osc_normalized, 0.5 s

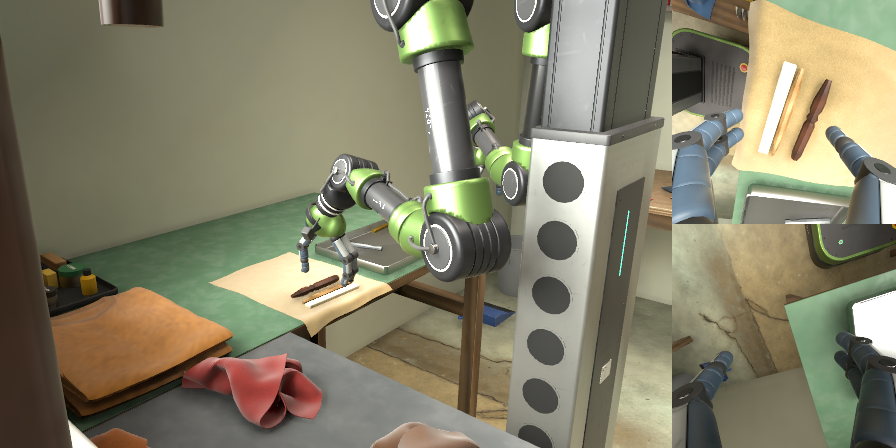R 359 -493 104, 0 -1 -100, 19 98 -1, 113, tips 0 -66 146, 12 64 147, -12 64 147. L 357 153 60, 4 -4 -100, 98 19 3, 91, tips 0 56 146, 12 -52 147, -12 -52 147. Base. Camera -468 974 534, 66 -69 -30, -72 -69 -1

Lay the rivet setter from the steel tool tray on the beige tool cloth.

[0.166, 0.142, -0.018, 0.008, -0.010, 0.071, -0.91, 0.000, -0.007, 0.000, 0.000, 0.000, 0.000, 0.000, 0.000, 0.000, -0.061, 0.073, 0.029, -0.092, -0.101, 0.528, 0.14, 0.000, -0.106, 0.000, 0.000, 0.068, 0.000, 0.000, 0.068, 0.000, 0.000, 0.000, 0.000]
